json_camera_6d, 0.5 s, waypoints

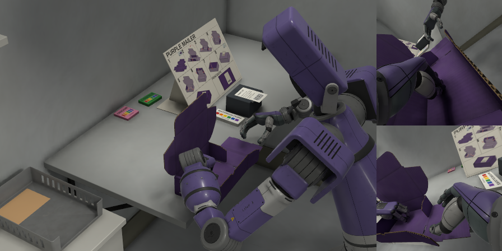R 232 40 2135, -56 77 -31, -78 -36 51, 58, tips 15 10 124, 21 84 125, 4 83 125, -13 84 121. L 58 190 2021, -6 72 69, -42 61 -67, 0, tips 11 -44 122, 23 -46 124, 3 -53 125, -13 -51 122. Base. Camera 1273, 0 -84 -54
{"right": {"position": [0.232, 0.040, 2.135], "rotation": [-0.288, -0.525, -0.801, -0.780, -0.356, 0.514], "gripper": 0.058, "thumb": [0.015, 0.010, 0.124], "index": [0.021, 0.084, 0.125], "middle": [0.004, 0.083, 0.125], "ring": [-0.013, 0.084, 0.121]}, "left": {"position": [0.058, 0.190, 2.021], "rotation": [0.905, 0.332, -0.265, -0.421, 0.613, -0.669], "gripper": 0.000, "thumb": [0.011, -0.044, 0.122], "index": [0.023, -0.046, 0.124], "middle": [0.003, -0.053, 0.125], "ring": [-0.013, -0.051, 0.122]}, "base": [0.000, 0.000, 0.000]}

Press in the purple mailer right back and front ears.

{"right": {"position": [0.336, 0.084, 2.108], "rotation": [-0.231, -0.447, -0.864, -0.864, -0.314, 0.393], "gripper": 0.062, "thumb": [0.015, 0.009, 0.124], "index": [0.021, 0.085, 0.125], "middle": [0.004, 0.085, 0.125], "ring": [-0.013, 0.085, 0.121]}, "left": {"position": [0.059, 0.204, 2.026], "rotation": [0.904, 0.330, -0.272, -0.424, 0.598, -0.681], "gripper": 0.000, "thumb": [0.012, -0.044, 0.122], "index": [0.024, -0.051, 0.126], "middle": [0.004, -0.051, 0.125], "ring": [-0.013, -0.051, 0.122]}, "base": [0.000, 0.000, 0.000]}
